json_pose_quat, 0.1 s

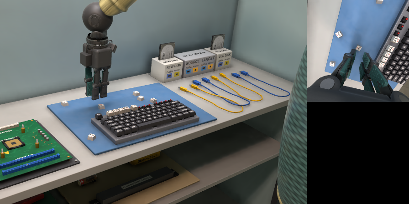R 770 113 74, 0 -1 -100, -99 12 0, 21. Base. Camera -138 889 616, 59 -68 -43, -73 -68 8
{"arm": {"position": [0.770, 0.113, 0.074], "rotation": [0.004, 0.663, -0.748, 0.001], "gripper": 0.021}, "base": [0.000, 0.000, 0.000]}

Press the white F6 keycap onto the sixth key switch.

{"arm": {"position": [0.815, 0.152, 0.066], "rotation": [0.000, 0.678, -0.735, 0.002]}}
